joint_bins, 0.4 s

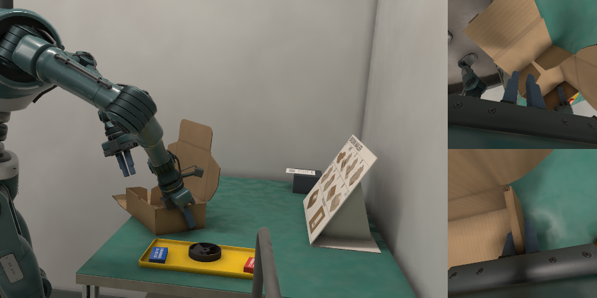R joints 61 47 -104 95 32 -46 74, 486 -232 786, 46 3 -89, 7 -100 0, 9. L joints 83 37 -121 115 49 -40 143, 392 67 868, 23 -37 -90, 65 -62 43, 15. Torso joints 474. Base. Camera -43 -1393 1251, 47 86 -19, 88 -46 6

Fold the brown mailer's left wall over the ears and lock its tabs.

128 128 128 128 128 128 128 11 94 165 122 138 41 159 110 25 128 128 128 128
